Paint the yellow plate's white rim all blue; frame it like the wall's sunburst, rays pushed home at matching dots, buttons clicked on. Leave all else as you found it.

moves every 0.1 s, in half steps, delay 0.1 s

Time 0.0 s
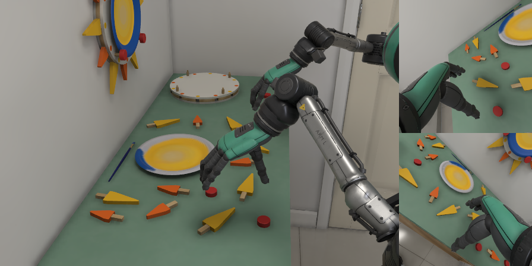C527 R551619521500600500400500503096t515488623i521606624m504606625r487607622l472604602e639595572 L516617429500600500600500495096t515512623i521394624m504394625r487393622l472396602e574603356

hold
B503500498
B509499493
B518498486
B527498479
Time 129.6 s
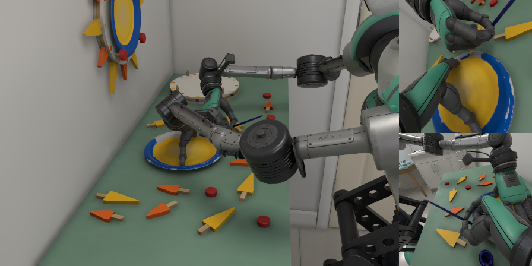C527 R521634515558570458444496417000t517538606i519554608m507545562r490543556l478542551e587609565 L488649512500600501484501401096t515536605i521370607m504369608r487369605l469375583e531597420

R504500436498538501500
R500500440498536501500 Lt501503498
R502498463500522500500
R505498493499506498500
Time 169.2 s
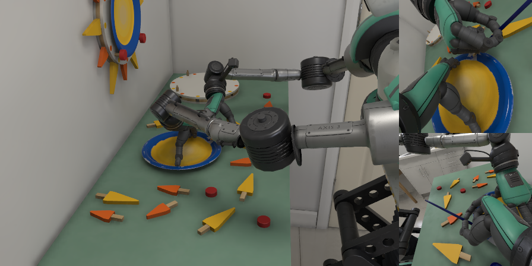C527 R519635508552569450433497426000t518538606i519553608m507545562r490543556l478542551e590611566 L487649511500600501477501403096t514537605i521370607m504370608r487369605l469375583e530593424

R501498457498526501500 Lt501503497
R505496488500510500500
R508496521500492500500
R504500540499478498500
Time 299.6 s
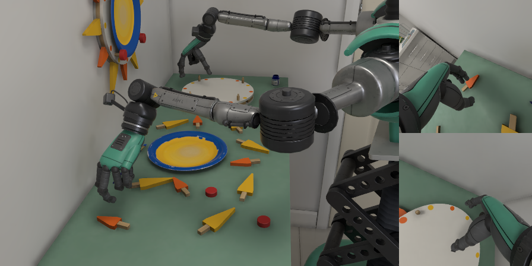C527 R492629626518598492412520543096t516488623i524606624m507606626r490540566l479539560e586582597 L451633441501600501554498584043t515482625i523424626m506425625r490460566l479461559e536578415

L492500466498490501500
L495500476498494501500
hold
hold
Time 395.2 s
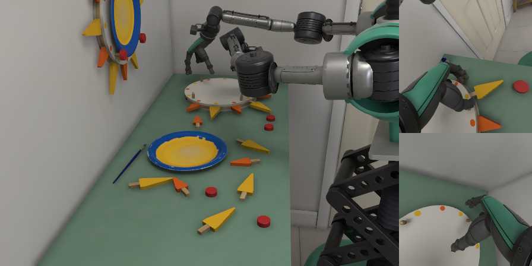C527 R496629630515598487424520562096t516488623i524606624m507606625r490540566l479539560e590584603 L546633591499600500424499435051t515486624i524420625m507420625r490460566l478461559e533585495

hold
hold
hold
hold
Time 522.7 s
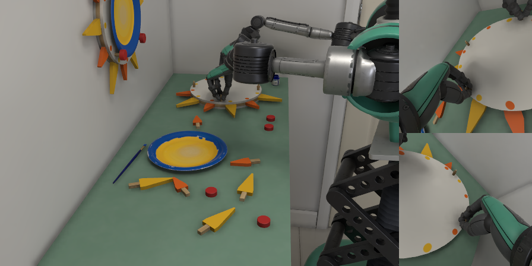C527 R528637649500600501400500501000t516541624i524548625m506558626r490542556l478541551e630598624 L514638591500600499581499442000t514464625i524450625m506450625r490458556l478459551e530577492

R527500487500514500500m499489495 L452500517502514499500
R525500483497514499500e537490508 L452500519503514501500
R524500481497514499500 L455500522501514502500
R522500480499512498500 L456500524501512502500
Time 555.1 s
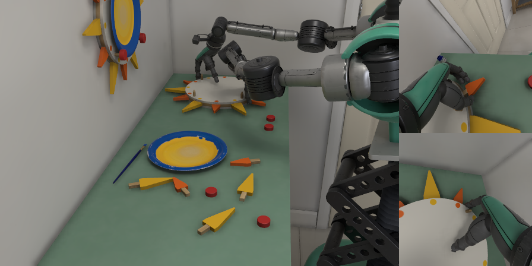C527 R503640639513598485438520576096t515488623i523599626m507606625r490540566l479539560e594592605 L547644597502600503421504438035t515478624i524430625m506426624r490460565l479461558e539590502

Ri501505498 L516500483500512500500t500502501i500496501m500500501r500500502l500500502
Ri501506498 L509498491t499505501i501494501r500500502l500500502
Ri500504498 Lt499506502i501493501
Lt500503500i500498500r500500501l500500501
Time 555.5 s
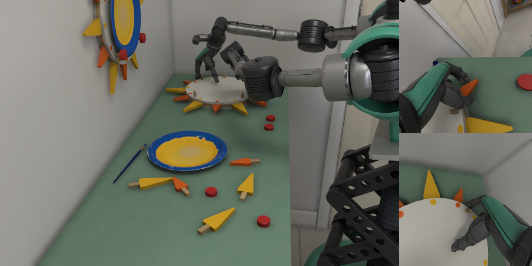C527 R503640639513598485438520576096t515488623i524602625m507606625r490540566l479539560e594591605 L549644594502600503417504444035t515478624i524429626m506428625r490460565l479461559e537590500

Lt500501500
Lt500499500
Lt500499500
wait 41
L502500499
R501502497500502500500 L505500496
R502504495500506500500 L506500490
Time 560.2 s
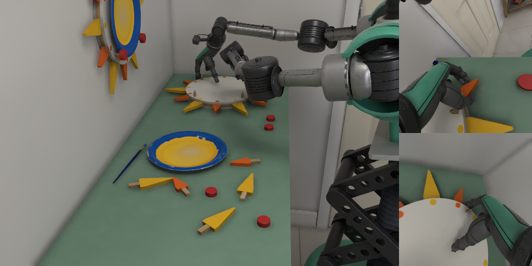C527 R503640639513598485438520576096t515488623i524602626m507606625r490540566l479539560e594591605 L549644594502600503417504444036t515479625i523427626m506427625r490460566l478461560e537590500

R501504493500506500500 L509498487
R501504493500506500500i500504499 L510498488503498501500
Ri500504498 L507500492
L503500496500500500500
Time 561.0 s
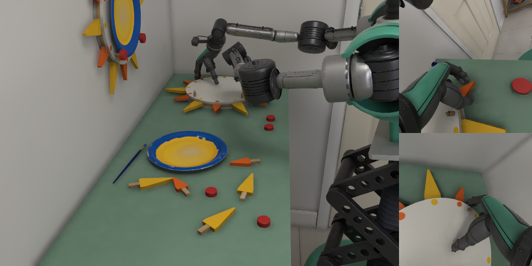C527 R503641638512598484441520578096t515488623i524606623m507606625r490540566l479539560e595592605 L551644592502600503418504443036t515478625i523428626m506428625r490460566l478461560e535591497

Lt500495500i500506500m500505500
Lt500495500i500506500m500505500
Lt500495500i500506500m500505500
Lt500495500i500506500m500505500
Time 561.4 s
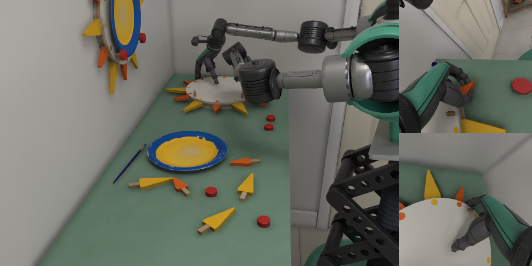C527 R503641638512598484441520578096t515488623i524606624m507606625r490540566l479539560e594592605 L551644592502600503418504443022t515472625i524436626m506434625r490460566l478461560e535591497

Lt500495500i500501500m501500500
Lt500496499i500503499m500502499
Lt500491497i499505498m500504498r500500498l501500498
Lt501487495i499509497m499508497r500500497
Lt501487495l501500497
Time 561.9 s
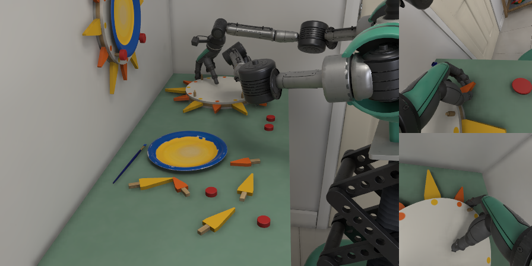C527 R503641638512598484441520578096t515488623i524606624m507606625r490540566l479539560e594592605 L551644592502600503418504443016t516468624i524438626m506436625r490460565l479461559e535591497

Lt501486496i499509497m500508497r500500497l501500497
L501498502500492500500t500487496r500500497
L503498505499486498500l500500498
L504498505499484498500r500500497l500500498
L505498506499488498500
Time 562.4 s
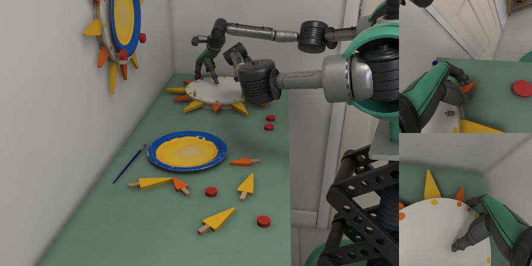C527 R503641638512598484441520578096t515488623i524606624m507606625r490540566l479539560e594592605 L551644592502600503421504439014t516468624i524440625m507437625r490460561l479461555e535591496

L503498505500492500500t500486496r500499497l500499498
hold
hold
Lr500499498l500499498
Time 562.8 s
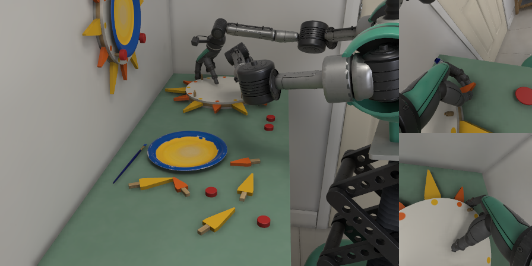C527 R503641638512598484441520578096t515488623i524606624m507606625r490540566l479539560e594592605 L551644593503600503425504435014t516468624i524440625m507438625r490459558l479460553e534591495

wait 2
Lr499498499l500499499
R505500497 Lt501475490i497512496m499512495r499499500l500500501
R508500494 L495500504t504462481i496519492m498518491
R512500492e517504516 L490500507t504458478i496521491m498520490
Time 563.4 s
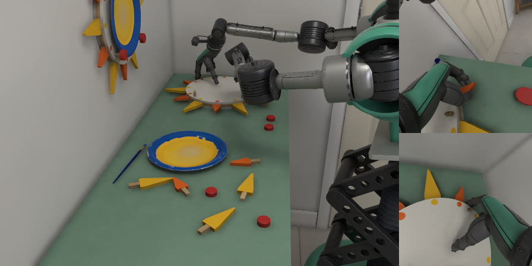C527 R503641637512598484441520578096t515488623i524606624m507606625r490540566l479539560e595592605 L551644593503600503425504434014t516468624i524441625m507438625r490457556l478458551e534591495

R512500492i500498501 L483500511m499521489
R508500494m499497501 L477502511t503461478i495522490l500499499
Ri499492503m499494501 L475502512t501460478r500499499
Ri498490504m499492502 L472502511t499460478
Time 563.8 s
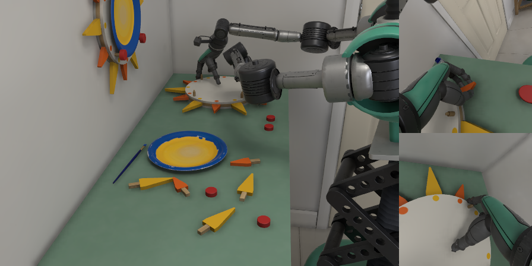C527 R505641637512598485441519578096t515488623i525613621m507612624r490540566l479539560e598593608 L550645594503600503424504435012t520466624i528441625m501438625r490458556l478459552e535591497

Ri498488504 L474500511t496463480i493522490m504521489
Ri498487505m499490502 L478498509t493466481i493523489m505522488
Ri498485506m499489502 Lt497465480i495522490m502520490
Ri498483506m499487502
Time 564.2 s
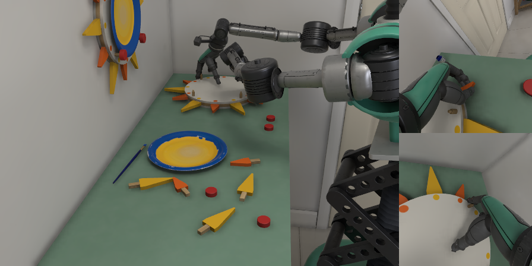C527 R505641637512598485441519578096t515488623i525614621m506613624r490540566l479539560e597593607 L548645596504600502424504435008t525462623i521440625m509439625r490457556l478458551e537591499

Ri497480507m499486502
Ri497479507m499484502
Ri497477507m499483502
Ri497476507m500482502
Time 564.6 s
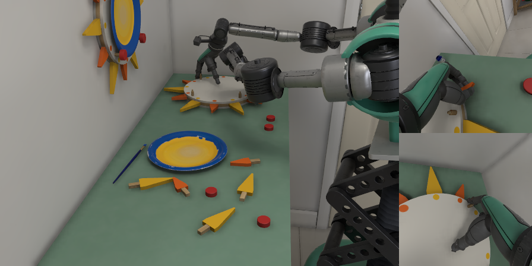C527 R504641637512598485441519578096t515488623i525613621m506611624r490540566l479539560e597593607 L547645596504600502423504436007t524462623i516440625m500439625r490457556l478458551e537591500

Ri497474507
Ri497474507m500481502
Ri496473507m499481503
Ri496472507m499480503
R509502487m499480503 L482498509
R511502486m499479502 L476498514
R513504485i496473507 L473498518
Rm500478502 L469498518
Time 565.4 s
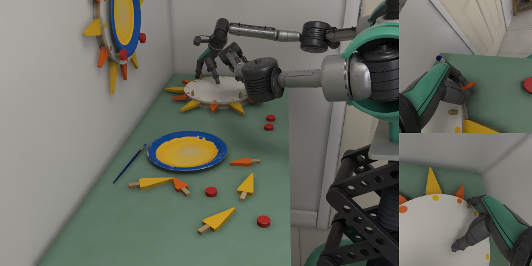C527 R504640637511598485441519578096t515488623i525611622m506610625r490540566l479539560e597593608 L547645596504600502423504437008t527462623i516440625m500439625r490457556l478458551e538591501

Rm500477502 L471498514
hold
Rm499476501 L476498510
Ri496471507m499475501
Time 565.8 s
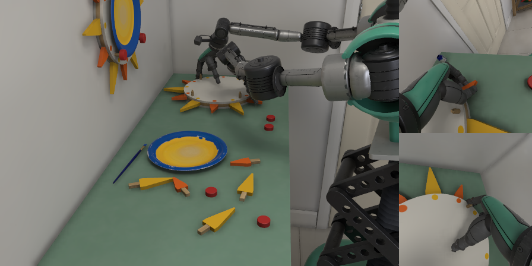C527 R505640637511598486441518578096t515488623i525612622m506610625r490540566l479539560e598593608 L546645597504600502422504437008t533463622i516440625m500439624r490457556l478458551e539591503

Rm500474501
Ri496470507m500474501 Lt489464480
R510506484m500474501
Ri495471507m500473501
hold
Rm500472501
Ri495470507
Rm500471500
hold
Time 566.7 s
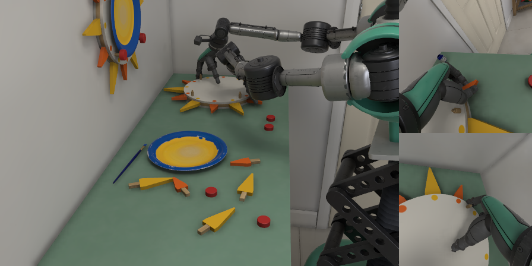C527 R504640638511598486441518578096t515488623i524610623m506608625r490540566l479539560e598593608 L546645598504600502422504437008t535463622i516440625m500440624r490457556l478458551e540591503

hold
Ri496470507m500471500
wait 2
Ri495470506
Ri495470506
Ri495470506
hold
Ri495470505
hold
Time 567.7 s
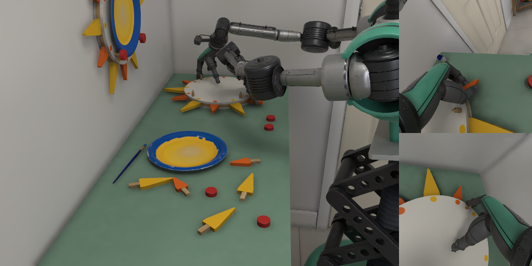C527 R504640638510598486440517578096t515488623i524606624m506605625r490540566l479539560e598593608 L546645598504600502422504437008t536463622i516440625m500440624r490457556l478458551e540591503

hold
Rm500476499
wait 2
Ri496472504m500478500
Ri496473504m500479500
Ri496474504m500480500
Ri496475504
Ri496476504m500481500
hold
Ri496477504m500482501
Ri496478504m500483501
Ri496479504
Rm501483501
Ri496480504m501484501
hold
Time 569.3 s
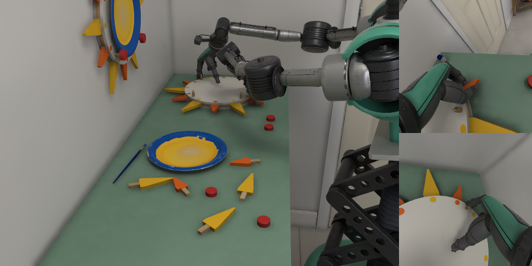C527 R504639637510598486440517578096t515488623i524606624m507605626r490540566l479539560e598593608 L546645598504600502422504437008t537463622i516440625m500440624r490457556l478458551e540591503

Ri496481504m500484501
hold
Ri496481504m500484501
Ri496482504m500484501
Rm500485501
hold
Ri497482504
R511510486496502495500
Ri497482504
Rm500484500
Ri496483504
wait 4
Rm499483501
hold
R510510488 L484498508t493471486i504519493m505514493
R505508496 L493498504501498502500t495490497i502507498m502505498
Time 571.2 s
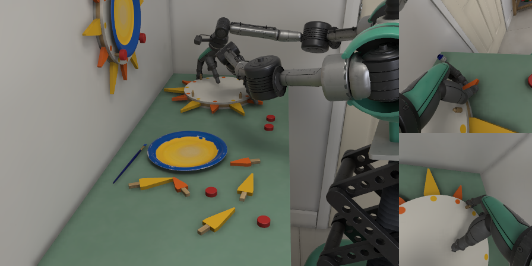C527 R504640637510598486441518579096t515488623i524608623m506607625r490540566l479539560e598593608 L545645598504600502423504437008t537463622i516440625m500440624r490457556l478458551e540591503

R500504504498500496500m500483502 L502500499500500500500t499500500i499500500m499500500
R497496508499500498500 L507500496t497501501i497499500m497499500
R498484510i498489502m500490501 L505498497t498501500i499498500m499498500
R499456507i498495500m501495500 L505494496t498501500i499497500m499497500
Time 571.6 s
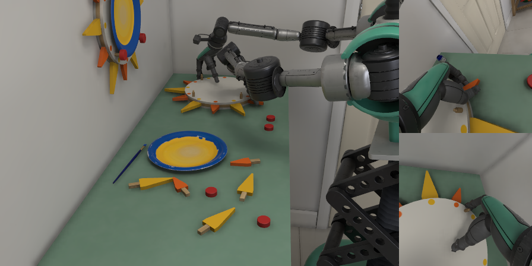C527 R503639639510598486440518578093t515488623i522597627m506596627r490540566l479539560e597592607 L546645597504600502422504437013t539466622i517438626m500439625r490457556l478458551e539591502

R504432503500498500500t500508501i501503499m500497499 L506486495500500500500t495507501i500493500m500493501r500502502l501501502
R513438500503488501500t500514502i503512498m500505499 L508476494t485514502i503488500m502486501r500501504l500501502e489484492
R529464499504474503500t500516501i503513497m500506499 L509470496500498500500t483507502i503496499m504494500r500503505l501502505
R541486498504464503500t500514500i502510497m500506499 L503470496500490500500t484505501i505497500m504496500r500501506l500501503
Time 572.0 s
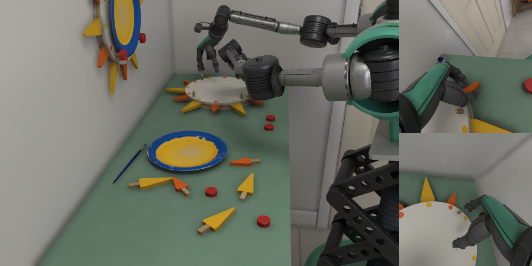C527 R505628640511599487436517575084t515497624i522598627m506594626r490540566l479539560e597588609 L547642596504600502422504437031t530475624i518429626m501429625r490458558l478459553e538590501

R546496498504462505500t500511500 L498472496500480500500t490500501i503501500m504502500r500500504l501502505
R547500497503460505500t500512500 L495476498500470500500i503500500r500499504l501501504
R547500497503460505500t500512500 L490484498498464501500t497500500r500500502l501501503
R547500497502460504500t500511500 L488488499498460501500r500500502
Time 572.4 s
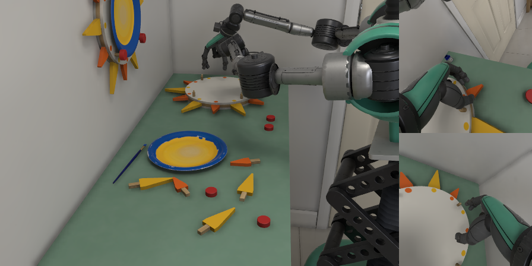C527 R514628639510599493418512556074t515512624i524604625m506598625r490540566l479539560e610593617 L547637596503600503433504426033t516477625i522430625m506430625r490459564l479461558e534587496

R547500497502460504500t500509500e565504528 L487490502500458500500i501500500r500501501l500500501
R547500497501460506500t501506499i500490502m500493500r500500499l500500499 L487490502500458500500r500501501e483472475
R548500499501460506500t500498500i500495501m500497500r499500500l501500500 L487490502500460500500
R548500499501460506500t500501500i500491500m500493500l501500500 L487488502499460503500
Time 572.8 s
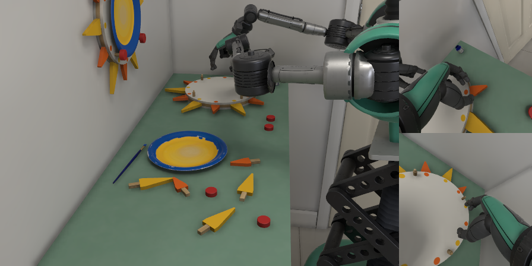C527 R523628639507600498405508531059t515523624i524599626m506595625r490540566l479539559e623595623 L544635596502600503457503410032t516477624i524430625m506430625r490460566l478461559e530583491

R548500499500462504500t500499500i500490499m500490500r500500501 L489492501498458501500
R548500499498462505500i500490499m500488500 L487492502498458501500
R546500498499462507500i500489500m500488500 L487492500500458500500
R542500499498466505500i500487500m500488500 L487490502500460500500
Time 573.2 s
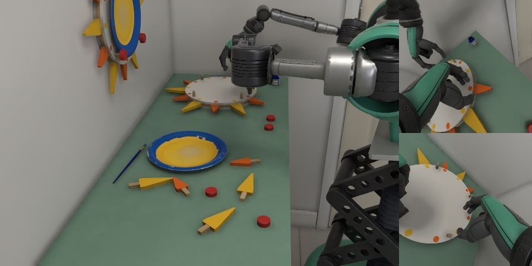C527 R533628639504600500400504505049t515522624i524588625m506584625r490540566l479539560e635595626 L541633596500600502484502401032t515477624i524430625m506430625r490460566l478461559e529577488

R535500498500470504500i500487500m500488500 L487490502500460500500e501464502
R524500499499480503500t500501500i500488500m500495500 L487490502498458501500
R515500499498488501500i500495500m500496500 L487490502498458501500
R506500499498494501500i500496500 L489492501497458499500
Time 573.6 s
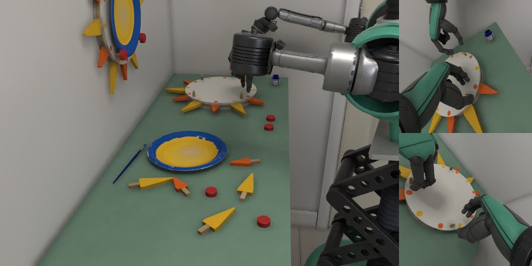C527 R539628638500600501401500487036t515522624i524573625m506573625r490540566l479539560e642595627 L538632597499600502512502401032t515477624i524430625m506430625r490460566l478461559e529570488

Rt501513498i499494499m500492498r500500498l500500499 L487492502499458498500
Rt499500500i500498500m500499500r500501500l499500500 L486492503499458498500
Rt500509498i500495499m500495499r500500499l500500499 L487492502498460501500
Rt499494501i501502501m500503501r500500501l500500501 L487490502498460501500e512482521
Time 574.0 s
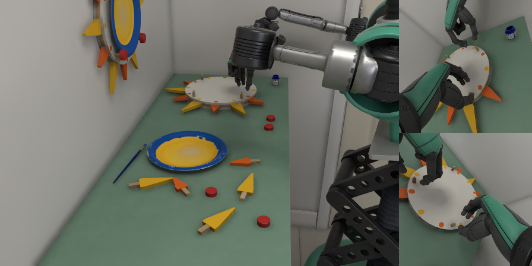C527 R539628638500600500401500485026t516528623i523569625m506568624r490540566l479539559e643595627 L536630597500600501540501408032t515477624i524430625m506430625r490460566l478461559e530567490

L487490502498462501500e513484522
L489494501500468500500e511488517
Ri500501500 L493496499500476500500
L497496499500484500500
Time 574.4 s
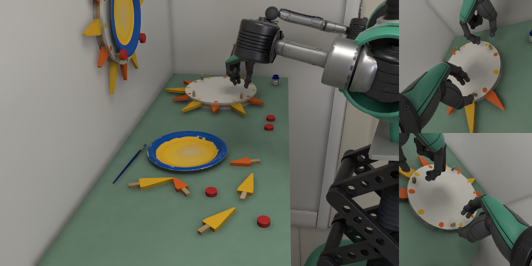C527 R539628638500600500401500485032t515524624i524570626m506570625r490540566l479539560e643595627 L533629597500600500561501421032t515477624i524430625m506430625r490460566l478461559e532564494

L498496501498490501500
hold
hold
hold
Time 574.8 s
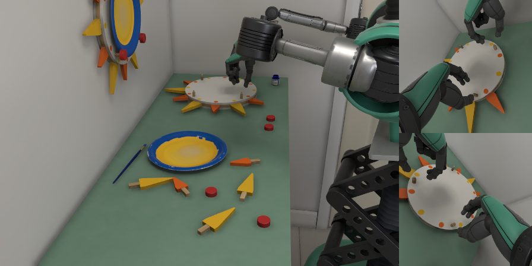C527 R539628638500600500401500485032t515523624i524570625m506570625r490540566l479539560e643595627 L533628597499600500566500425032t515477624i524430625m506430625r490460566l478461559e533564496

R506514490 L505518488
R514528484 L512534479
R513538485 L511544481
R506536495 L503536492
R500530500 L500528500
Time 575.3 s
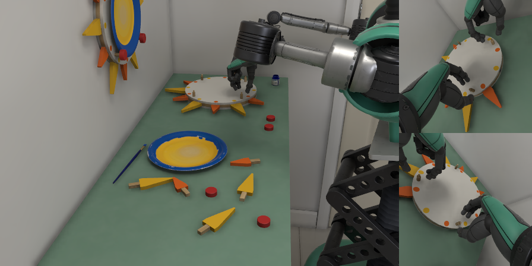C527 R541632636500600500401500485032t515523624i524570625m506570625r490540566l479539560e646596627 L534634595499600500566500425032t515477624i524430625m506430625r490460566l478461559e532566494

R498522501 L500522500
hold
hold
R502498499
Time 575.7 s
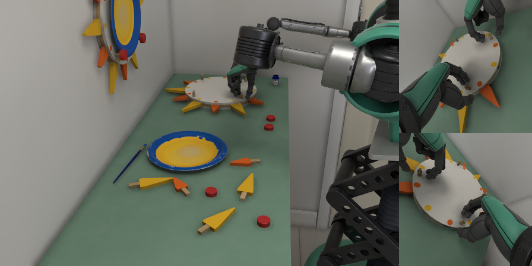C527 R541637636500600500401500485032t515523624i524570625m506570625r490540566l479539560e646597626 L534639595499600500566500425032t515477624i524430625m506430625r490460566l478461559e532568495

Rt500505500i500495500m500496500 Lt500495500i500504500m500505500
L500500500
Ri500495500m500495500 Li500504500m500505500
Rt500504500i500495500m500495500 Lt499496500i500504500m500505500
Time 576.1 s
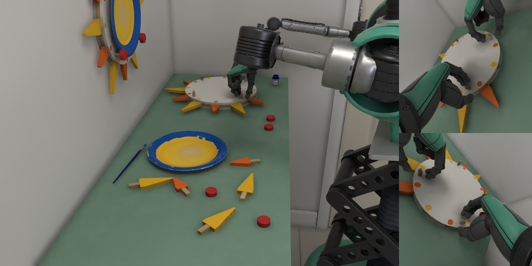C527 R541637636500600500401500485026t515526624i524567625m506568625r490540566l479539560e646597626 L534638595499600500566500425026t516474624i524433625m506433625r490460566l478461559e532568495

Rt500503500i500495500m500496500 Lt499496500i500504500m500505500
Rt500503500i500495500m500495500 Li500504500m500505500
Rt500503500i500494500m500495500 Lt500496500i500504500m500505500
Rt500504500i500495500m500495500 Lt500496500i500504500m500505500
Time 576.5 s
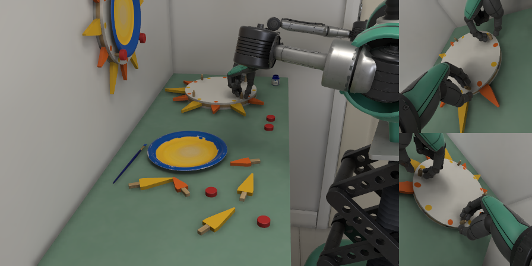C527 R541637636500600500401500485017t515530624i524561626m506562625r490540566l479539560e646597626 L534639595499600500566500425016t515469624i524437625m506439625r490460566l478461559e532568495

Rt500504500i500494500m500495500 Lt500496500i500505500m500505500
Rt500504500i500494500m500495500 Lt500496500i500505500m500506500
Rt500504500i500494500m500495500 Lt500496500i500505500m500500499
Rt500504500m501500500 Lt500496500i500505500m500499499
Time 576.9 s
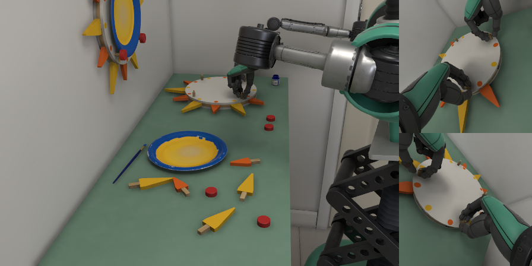C527 R541637636500600500401500485006t515535624i524555626m506557625r490540566l479539560e646597626 L534639595499600500566500425007t515465624i524442625m506444626r490460566l478461559e532568495

Rt500501500m500499499 Lt500496500i500505500
Rt500505498i499497498m500497498r500500499l500500499 Lt500498499i499501499m500502499
Rt501508497i498496498m499494497r500500497l501500497 Lt501494498i499502499m500505499r500499499l501500499
Rt501507498i499497499m500495498 Lt502490496i498504498m500507498r500500497l501500497
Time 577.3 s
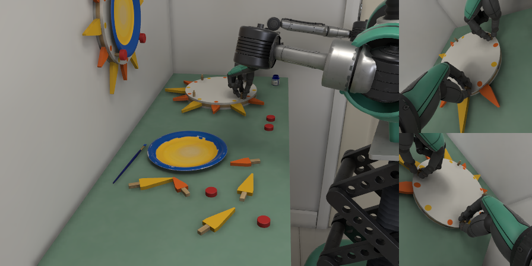C527 R541637636500600500401500485002t515536624i524550625m506556625r490540566l479539560e646597626 L534639595499600500566500425002t515462625i524446626m506443625r490460566l478461559e532568495

Rt501507498m500494498r500500497 Lt502488496i499505498
Rt501508498i500498499r500500497l501500497 Lt501491497r500500497
Rt500509497i499497499m499493497r500500497 Lr500500497l501500497
Rr500500497
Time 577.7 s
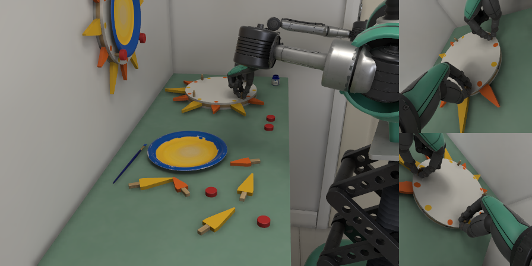C527 R541637636500600500401500485000t515537624i523549625m507555626r490540563l479539557e646597626 L534639595499600500566500425000t515461624i524446625m506445625r490460563l479461557e532568495

Rr500500497l500500498 Lr500500497
L499498498i499503499r500499497l500500498
R505498491500504500500 L493498495500502500500
R510498484500506500500i500499499r500501498l500501498 L484498490500506500500
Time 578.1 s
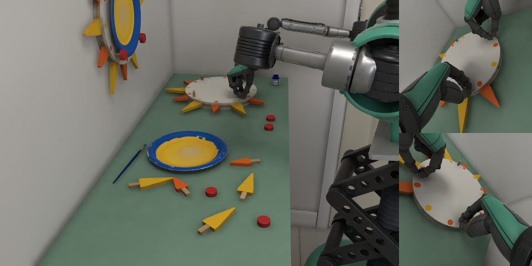C527 R541637636500600500401500485000t515538624i523548625m506555625r491540559l479539554e646597626 L534639594499600500566500425000t515461624i524446625m506445625r490460559l479461553e532568495

R513498476500510500500 L475498485500510500500t501491497i499504499r500499498l500499499e489494478
R515500471500512500500i500498499m500490496 L467498483500510500500t501489496i499505498m500505497l500499499e488494475
R516500463499512498500t501507498i499496499m500489495r499501499l500501499 L461498484500512500500t501486495m500504498e488498475
R515502462499514498500t501508497i498495498 L457498485500514500500t501484495r499499499l500499499e488502475
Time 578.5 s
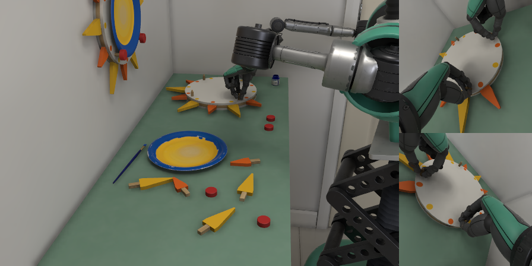C527 R543637632499600500400499492000t515540623i523548625m506558627r491541557l479540552e650596626 L531639592500600499560500420000t516463624i524447625m506449623r490459557l479460552e530568491

R515502457499514498500t502510497i498495498r499501499 L451498486501514502500t500484494m500501500
R513502454500516500500r500502499l500501499 L450498489503514501500m500499501l500499499
R509502451499516498500 L447498492503516501500t501483494i499503499r500499499l500499499
R506502448499518498500 L445498496500518500500
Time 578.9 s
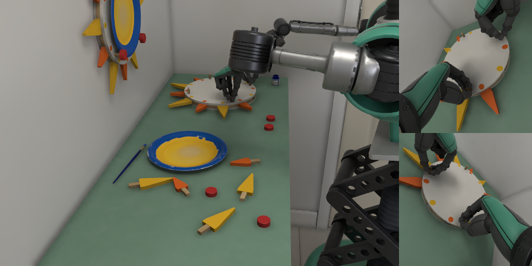C527 R546637624499600501400499503000t515541623i523548625m506558627r490542556l478541551e654595626 L523639589500600500552500414001t514465625i524448624m506450624r490458556l478459551e528568486

R503502447499518498500 L445498500500518500500
R500502445498516501500 L446498504501516502500m500501499
R496502446497516499500 L449498509503516501500i499502499m500503498
R492502448497516499500 L452500512502516499500
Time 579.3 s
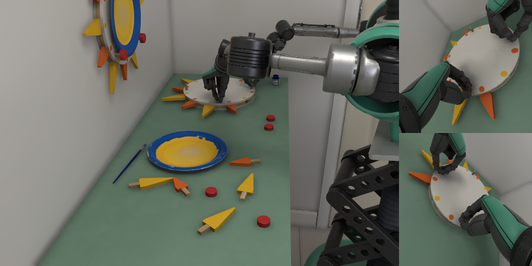C527 R546637615500600501401499515000t515542623i523549625m506558627r490543556l478542551e654596626 L513639589499600499541499409001t513464624i523448624m506449624r490457556l478458551e527571483

R487502451499514498500 L454500516502516499500t504483495
R486502453500514500500 L459500516503516501500m499501500
R484502454498512501500 L464498518503514501500t506482495m499501500
R484502459497512499500 L469498519503512501500t506482494i500501500
